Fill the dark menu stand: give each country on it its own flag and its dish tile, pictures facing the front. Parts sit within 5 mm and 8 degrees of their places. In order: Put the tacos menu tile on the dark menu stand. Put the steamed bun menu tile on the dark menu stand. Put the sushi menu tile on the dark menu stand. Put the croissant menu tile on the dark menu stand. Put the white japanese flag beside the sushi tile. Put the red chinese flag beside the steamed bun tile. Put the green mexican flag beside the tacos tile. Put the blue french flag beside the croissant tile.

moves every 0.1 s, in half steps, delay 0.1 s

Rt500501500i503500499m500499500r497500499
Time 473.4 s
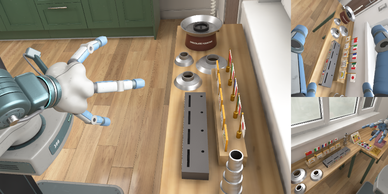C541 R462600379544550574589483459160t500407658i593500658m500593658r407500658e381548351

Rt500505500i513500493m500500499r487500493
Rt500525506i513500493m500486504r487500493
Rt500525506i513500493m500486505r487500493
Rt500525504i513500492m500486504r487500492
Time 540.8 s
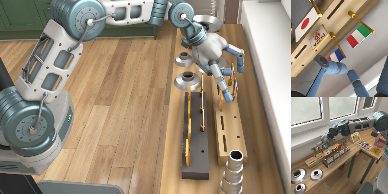C541 R549641430557582495581443486012t500507646i624500637m500539657r374500636e453567399

R513534494500496500500
R515540495e517526501
R513534500500498500500
R508530499
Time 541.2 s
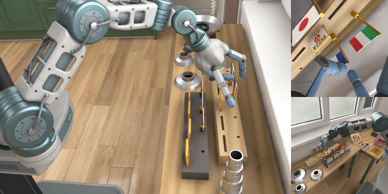C541 R551647429557582496581443487012t500507646i624500637m500539657r374500636e455570399

R506526500
R504516499
hold
hold
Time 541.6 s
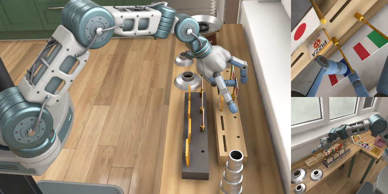C541 R552652429557582496581443488012t500507646i624500637m500539657r374500636e457573400

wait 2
Rm500495501
hold
Rm500495501
Rm500495501
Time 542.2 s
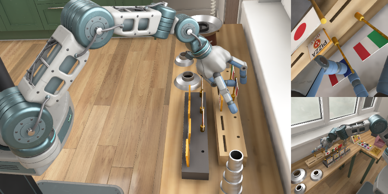C541 R552652429557582496581443488009t500507646i624500637m500535658r374500636e457573400

Rm500494501
Rm500493500
Rm500492499
Rm500491498
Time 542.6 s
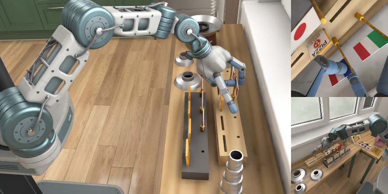C541 R552652429557582496581443488002t500507646i624500637m500529659r374500636e457573400

hold
hold
Rm500495499
R500496500m500494499
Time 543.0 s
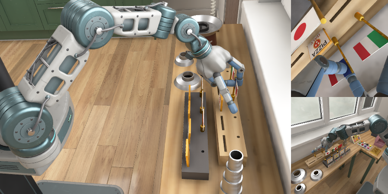C541 R552652429557582496581443488000t500507646i624500637m500522658r374500636e457573400

R500486500m500492498
R498468494m500492498
R496448487500502500500t500502499m500492497
R488436470499502503500t500503498m500493496
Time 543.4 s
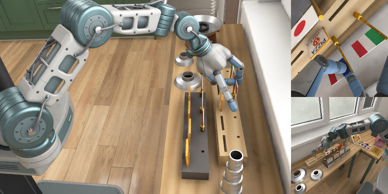C541 R552649429557582496581443488000t500506647i624500637m500520658r374500636e456571399

R480432452499504504500
R476434430500504506500
R473438414500504506500
R473444404500504506500
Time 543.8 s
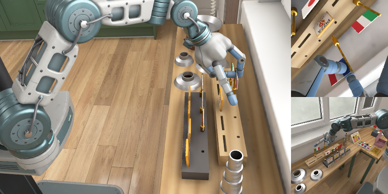C541 R548636419555583495582445486000t500507647i624500637m500519658r374500636e450564393

R472448400
R465452402
R453458406
R438472417
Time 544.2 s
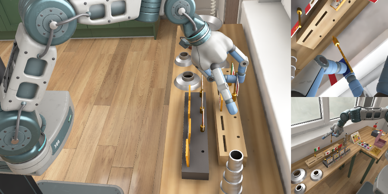C541 R542625399553585494583447485000t500507647i624500637m500520658r374500636e441557380

R423490430
R418516446
R423544462
R442572475e462506487
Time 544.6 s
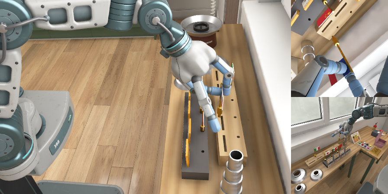C541 R527622384553584494583447485000t500507647i624500637m500520658r374500636e425551370

R464590486e493514498
R481592493e512516505
R496582499
R497562499
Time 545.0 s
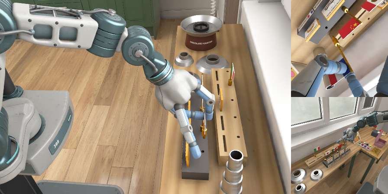C541 R518639380553585494583447485000t500507647i624500637m500520658r374500636e421553369

R498538501
R500520500
hold
hold
